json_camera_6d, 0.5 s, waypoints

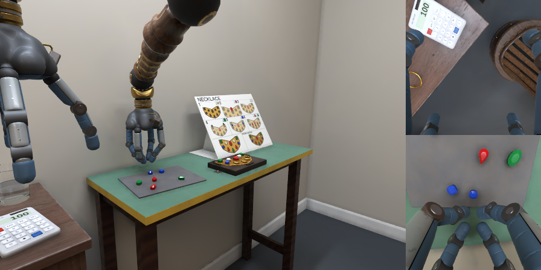R -206 81 939, 1 98 20, -99 -3 16, 22, tips 0 -21 179, 21 1 179, 0 21 179, -21 0 179. L -282 25 392, 1 98 20, 78 -13 62, 195, tips 0 110 179, 110 0 179, 0 -110 179, -110 0 179. Camera 323, 0 -98 -20
{"right": {"position": [-0.206, 0.081, 0.939], "rotation": [-0.166, 0.197, -0.966, -0.986, -0.028, 0.164], "gripper": 0.022, "thumb": [0.000, -0.021, 0.179], "index": [0.021, 0.001, 0.179], "middle": [0.000, 0.021, 0.179], "ring": [-0.021, 0.000, 0.179]}, "left": {"position": [-0.282, 0.025, 0.392], "rotation": [-0.630, -0.148, 0.762, 0.777, -0.127, 0.617], "gripper": 0.195, "thumb": [0.000, 0.110, 0.179], "index": [0.110, 0.000, 0.179], "middle": [0.000, -0.110, 0.179], "ring": [-0.110, 0.000, 0.179]}}

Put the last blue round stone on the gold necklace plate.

{"right": {"position": [-0.188, 0.112, 0.919], "rotation": [-0.166, 0.197, -0.966, -0.986, -0.028, 0.164], "gripper": 0.023, "thumb": [0.000, -0.021, 0.179], "index": [0.022, 0.001, 0.179], "middle": [0.000, 0.022, 0.179], "ring": [-0.021, 0.000, 0.179]}, "left": {"position": [-0.282, 0.025, 0.392], "rotation": [-0.630, -0.147, 0.763, 0.777, -0.126, 0.617], "gripper": 0.195, "thumb": [0.000, 0.110, 0.179], "index": [0.110, 0.000, 0.179], "middle": [0.000, -0.110, 0.179], "ring": [-0.110, 0.000, 0.179]}}
